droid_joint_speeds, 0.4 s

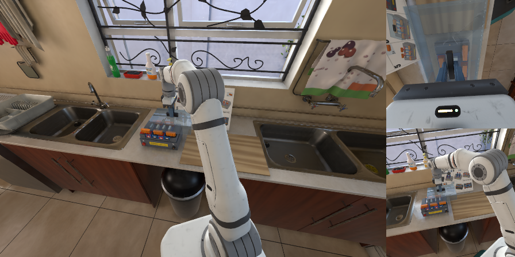R joints -8 31 76 0 72 122, 658 80 224, -1 0 -100, -91 41 0, 16. Torso joints 533. Base. Camera 6 128 673, 73 -19 -66, -26 -97 0

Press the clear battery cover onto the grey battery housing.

[-0.25, 0.28, -0.42, 0.00, 0.15, 0.25, 1.00, 0.000, 0.000, 0.000, 0.000]
